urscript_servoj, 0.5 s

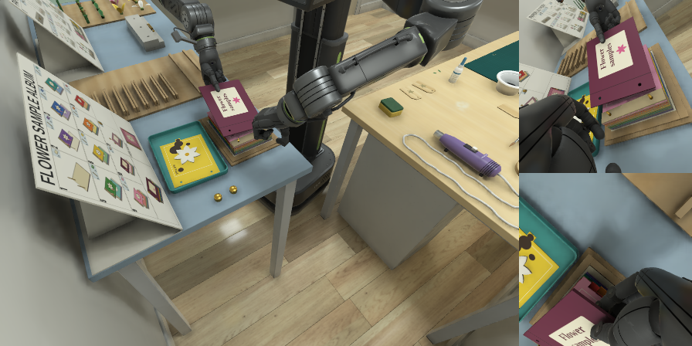R joints 61 31 -85 112 -122 53 7, 447 74 900, 27 93 -26, -5 -26 -97, 0, tips 13 35 104, 22 44 105, 6 45 105, -9 36 47, -18 35 43. L joints 75 70 -90 90 121 -59 -71, 485 323 901, 0 0 -100, -22 97 0, 18, tips 14 -18 91, 14 -60 91, 6 -37 62, -8 -34 55, -18 -32 50. Torso joints 725. Base. Camera 845 656 1368, -45 -46 -77, -72 69 1
servoj([1.0679, 0.5450, -1.4781, 1.9624, -2.1330, 0.9167, 0.1238]) # right
rq_move(255) # right
set_thumb([0.013, 0.035, 0.104]) # right
set_index([0.022, 0.044, 0.105]) # right
set_middle([0.006, 0.045, 0.105]) # right
set_ring([-0.009, 0.036, 0.047]) # right
set_little([-0.018, 0.035, 0.043]) # right
servoj([1.3141, 1.2243, -1.5708, 1.5660, 2.1093, -1.0306, -1.2426]) # left
rq_move(200) # left
set_thumb([0.014, -0.018, 0.091]) # left
set_index([0.014, -0.060, 0.091]) # left
set_middle([0.006, -0.037, 0.062]) # left
set_ring([-0.008, -0.034, 0.055]) # left
set_little([-0.018, -0.032, 0.050]) # left
set_torso([0.725])
set_base([0.000, 0.000, 0.0000])

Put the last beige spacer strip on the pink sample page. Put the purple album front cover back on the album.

servoj([1.0349, 0.5580, -1.4541, 1.8888, -1.9406, 0.7948, -0.0346]) # right
set_thumb([0.019, 0.068, 0.083]) # right
set_index([0.017, 0.032, 0.099]) # right
set_middle([0.004, 0.027, 0.094]) # right
set_ring([-0.009, 0.035, 0.047]) # right
set_little([-0.018, 0.035, 0.042]) # right
rq_move(199) # left
set_index([0.014, -0.061, 0.092]) # left
set_middle([0.006, -0.036, 0.062]) # left
set_ring([-0.008, -0.034, 0.056]) # left
set_little([-0.018, -0.032, 0.049]) # left
set_base([0.000, 0.000, -0.0002])
